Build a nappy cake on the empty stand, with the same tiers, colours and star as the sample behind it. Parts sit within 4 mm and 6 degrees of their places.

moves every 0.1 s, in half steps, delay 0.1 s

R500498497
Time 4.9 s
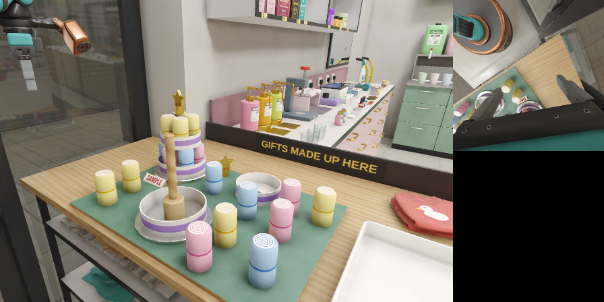C522 R371528435500600500442500582110

R511488494500498500500
R532474489500492500500
R563480483500486500500
R593504478500482500493
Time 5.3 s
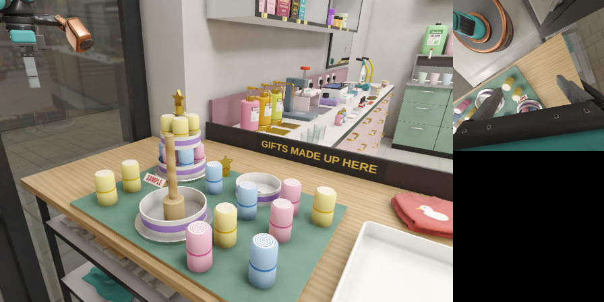C522 R376525433500600500439500579110

R613530475500480500500
R621542472500478500488
R621544472501476499500
R621544472501476499496
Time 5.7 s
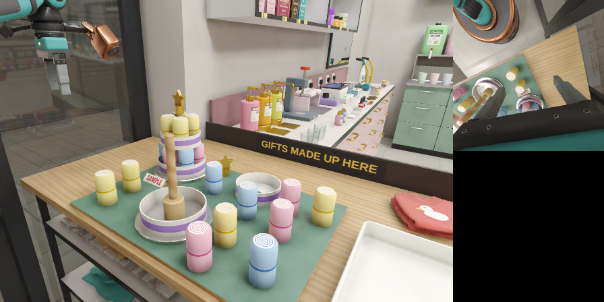C522 R398532429499600500428499570098

R621544472501476499500
R621546472500474497495
R621546472500472497500
R620546474500472497495
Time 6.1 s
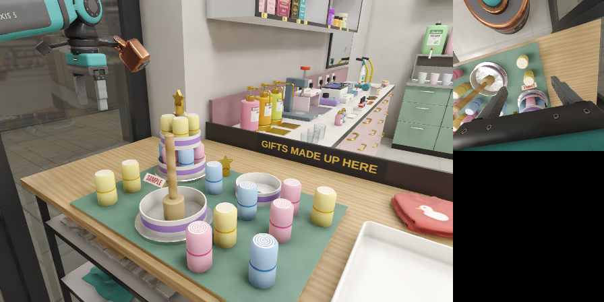C522 R420541425500600500418500557089

R620544474500472500500
R620544474500474500495
R621544472501474499500
R621544472501472499497
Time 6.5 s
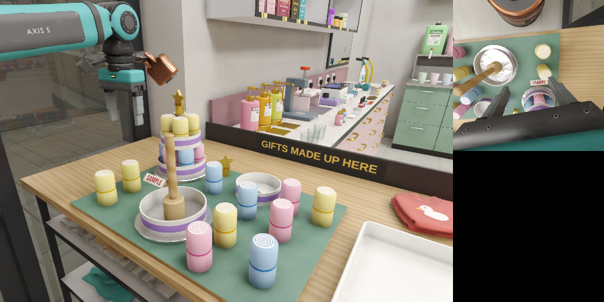C522 R439548421499600500410499544079

R621546472500472497500
R621546475499472499500
R620544474499474499500
R621544475501474499500
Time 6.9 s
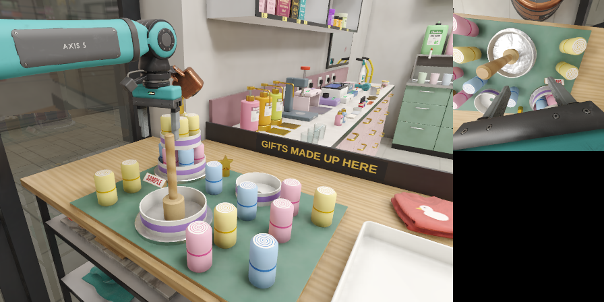C522 R465558416499600500403499525076

R620544474501474499500
R620544474501474499500
R620544474499476499500
R620546474499476499500
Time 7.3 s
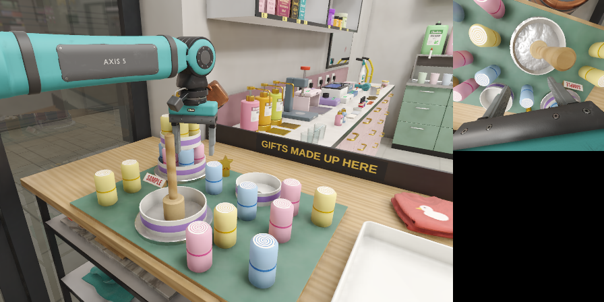C522 R487567411499600500400499508076

R617544474499478499500
R614542474500480500500
R599536478501482499500
R580530483501486499500
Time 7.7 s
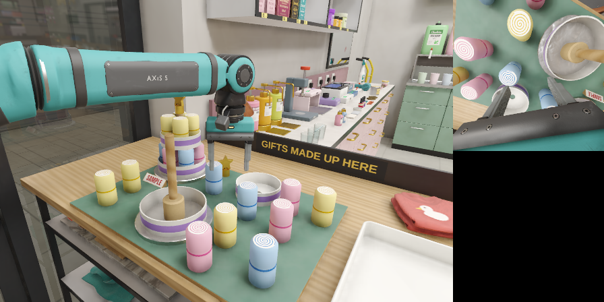C522 R508575407499600500400499495076

R551518488
R527508492499496499500
R508500497
hold
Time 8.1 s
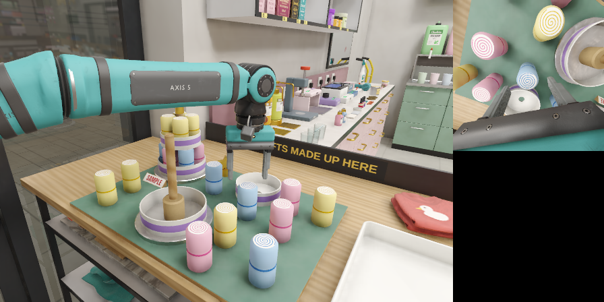C522 R515578405500600500400500491076

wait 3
R497496497
hold
hold
R499496499
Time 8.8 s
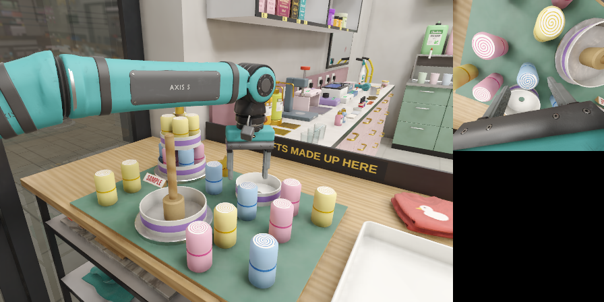C522 R515578405500600500400500491076

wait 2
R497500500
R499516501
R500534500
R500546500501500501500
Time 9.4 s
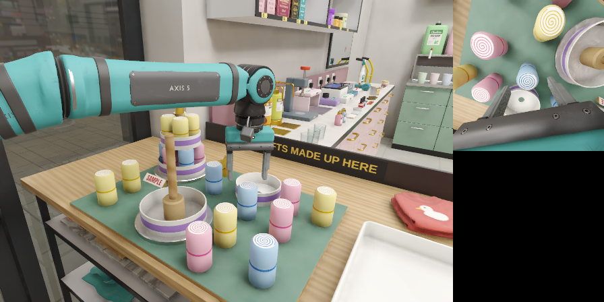C522 R515580405500600500400500491076

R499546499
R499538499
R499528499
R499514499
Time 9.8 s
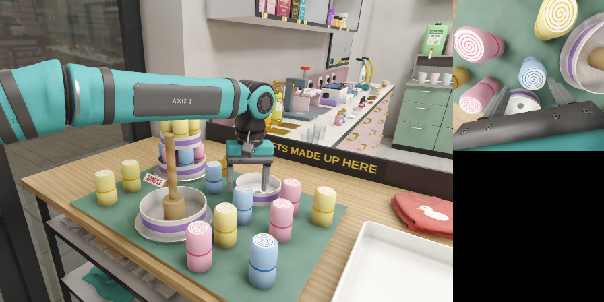C522 R515588405499600500400499491076

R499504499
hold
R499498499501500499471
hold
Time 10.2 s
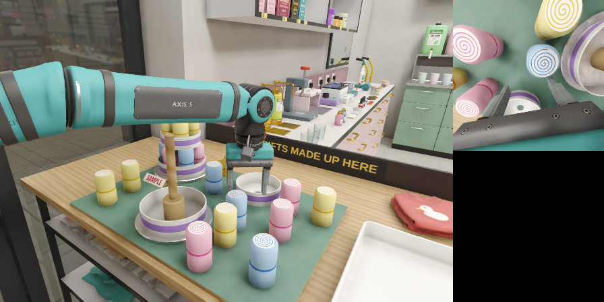C522 R515589405499600500400499491074

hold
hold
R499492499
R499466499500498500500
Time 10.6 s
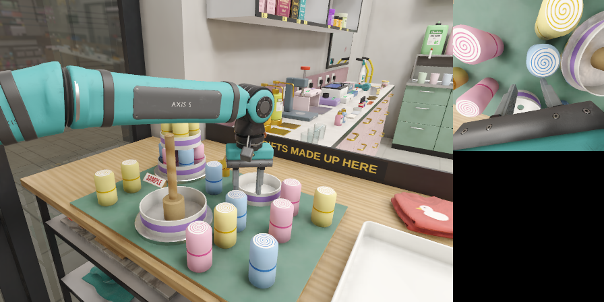C522 R516589405500600501400500491047

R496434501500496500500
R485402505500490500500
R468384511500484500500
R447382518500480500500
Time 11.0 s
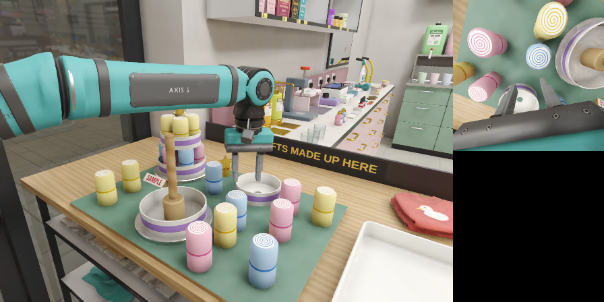C522 R513574406500600501401500485047

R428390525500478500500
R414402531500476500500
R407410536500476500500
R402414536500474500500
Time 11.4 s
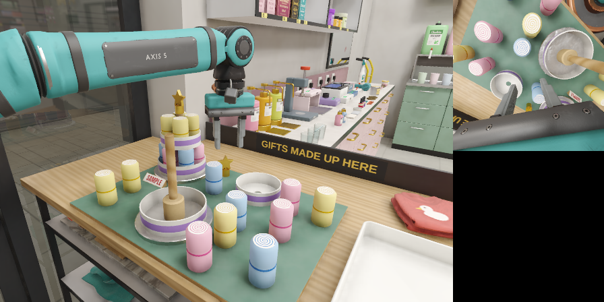C522 R499555412500600501404500470047

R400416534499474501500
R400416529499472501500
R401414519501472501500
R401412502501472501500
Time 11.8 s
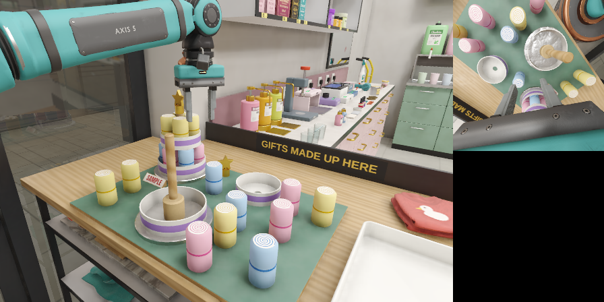C522 R483542418500600500410500456047

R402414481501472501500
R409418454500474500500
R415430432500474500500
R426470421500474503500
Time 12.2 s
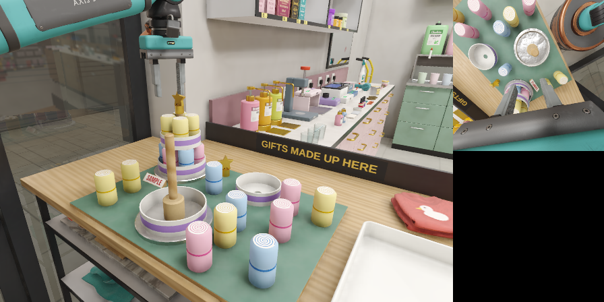C522 R465526413501600500419501441047

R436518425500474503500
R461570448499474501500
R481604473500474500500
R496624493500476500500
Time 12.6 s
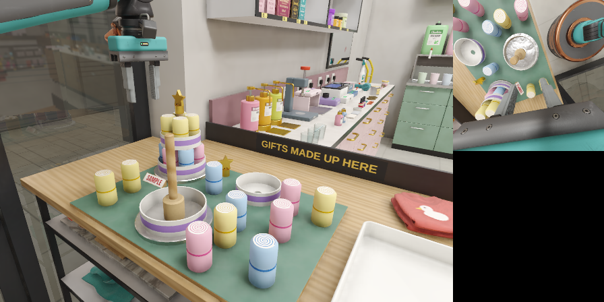C522 R455532402500600500431500428047

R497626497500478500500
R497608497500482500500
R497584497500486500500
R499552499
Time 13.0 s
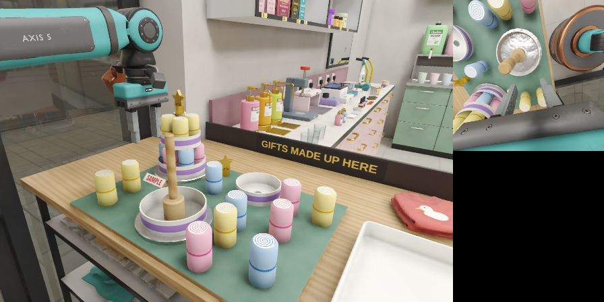C522 R455556401500600500442500419047

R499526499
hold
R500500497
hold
